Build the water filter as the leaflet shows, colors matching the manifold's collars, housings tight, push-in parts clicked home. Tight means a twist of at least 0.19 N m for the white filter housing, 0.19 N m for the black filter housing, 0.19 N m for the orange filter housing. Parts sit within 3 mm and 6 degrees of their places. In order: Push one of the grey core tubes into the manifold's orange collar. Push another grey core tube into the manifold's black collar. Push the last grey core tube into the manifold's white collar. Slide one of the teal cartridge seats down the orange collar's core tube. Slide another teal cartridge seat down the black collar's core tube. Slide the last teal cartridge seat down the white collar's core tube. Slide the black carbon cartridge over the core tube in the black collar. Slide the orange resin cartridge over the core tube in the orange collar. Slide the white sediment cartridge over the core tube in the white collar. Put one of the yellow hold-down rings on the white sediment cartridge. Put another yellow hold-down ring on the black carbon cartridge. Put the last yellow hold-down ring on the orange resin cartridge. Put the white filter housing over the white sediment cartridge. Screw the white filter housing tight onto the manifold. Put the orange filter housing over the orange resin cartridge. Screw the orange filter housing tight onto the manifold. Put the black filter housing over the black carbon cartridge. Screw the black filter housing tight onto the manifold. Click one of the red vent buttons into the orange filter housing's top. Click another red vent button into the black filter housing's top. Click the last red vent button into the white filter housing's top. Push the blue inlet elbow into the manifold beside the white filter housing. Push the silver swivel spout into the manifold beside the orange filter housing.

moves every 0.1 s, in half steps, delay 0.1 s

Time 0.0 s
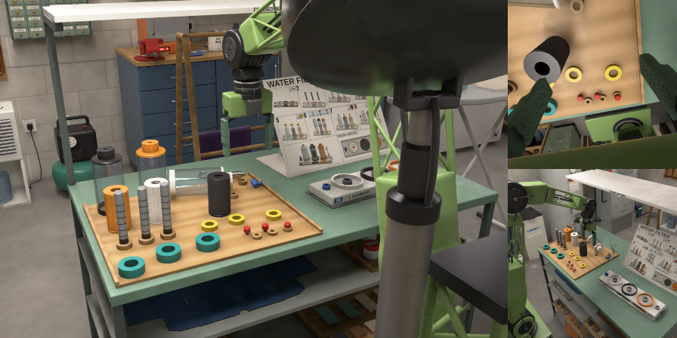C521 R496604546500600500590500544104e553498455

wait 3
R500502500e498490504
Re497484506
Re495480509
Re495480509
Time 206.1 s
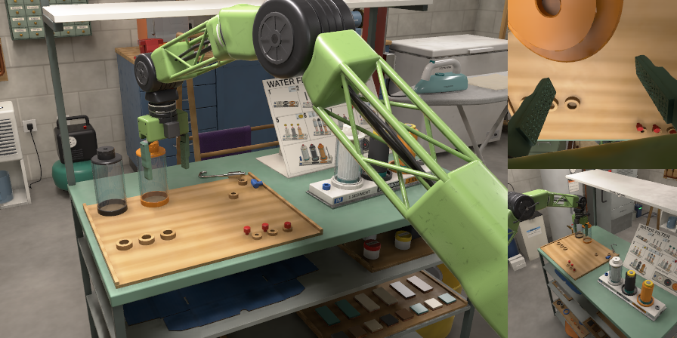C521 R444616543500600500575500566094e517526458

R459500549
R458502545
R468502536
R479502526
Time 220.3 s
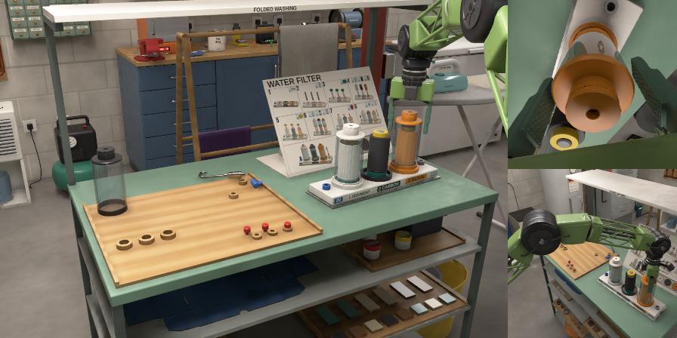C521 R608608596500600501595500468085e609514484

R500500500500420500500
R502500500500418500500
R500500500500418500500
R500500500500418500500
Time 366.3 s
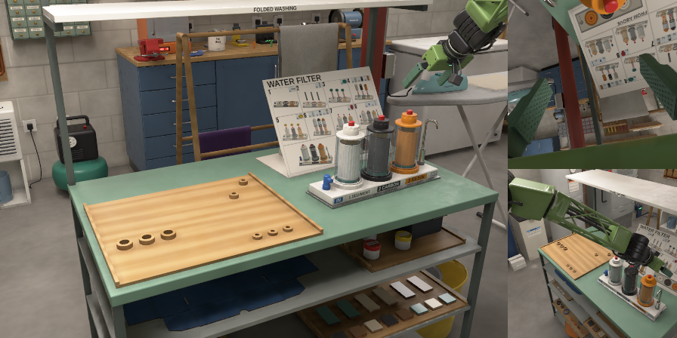C521 R616573600477572566405499468104e616474457

R480464480483500494500
R482466482485500496500
R489480489490500497500
hold
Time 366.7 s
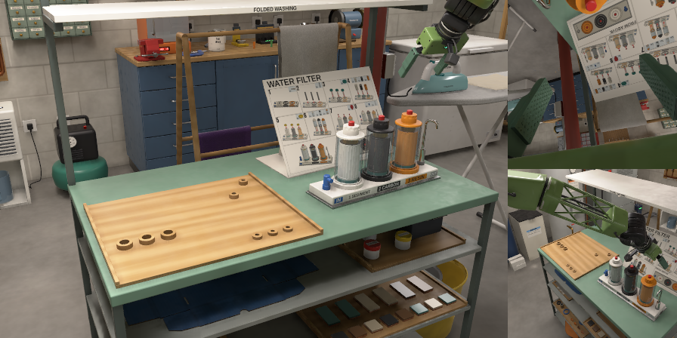C521 R611565596480580556405500468104e613472453

hold
hold
hold
hold
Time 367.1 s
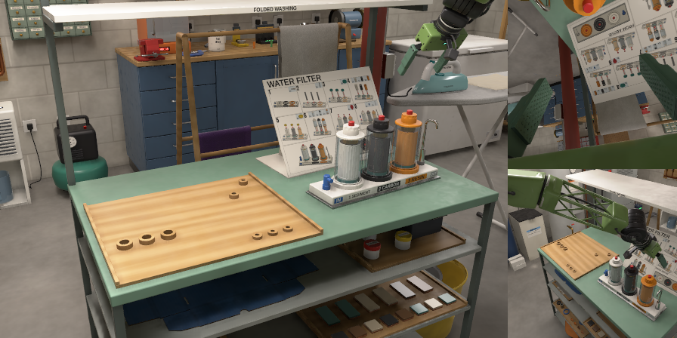C521 R611565595481581555405500468104e613472453

hold
hold
hold
hold
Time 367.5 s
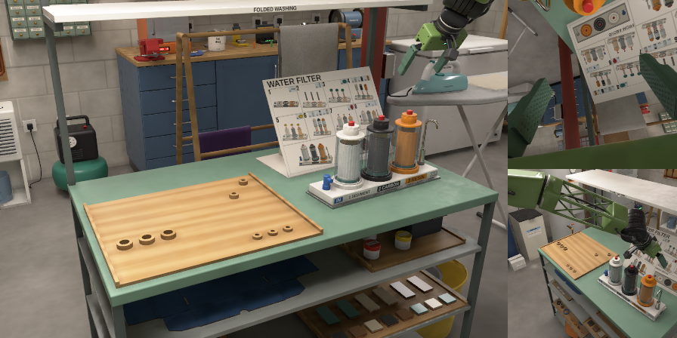C521 R611565595481581555405499468104e613472453

hold
hold
hold
hold
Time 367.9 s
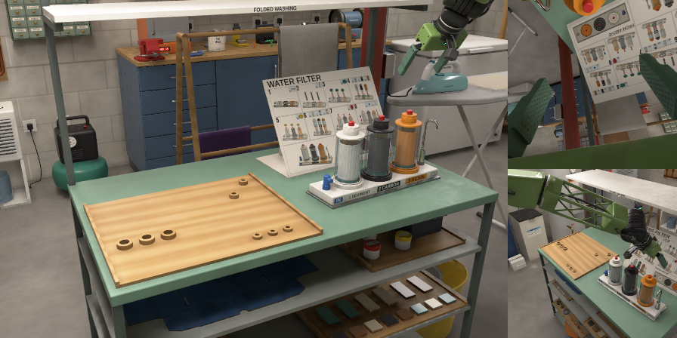C521 R611565595481581555405499468104e613472453

done
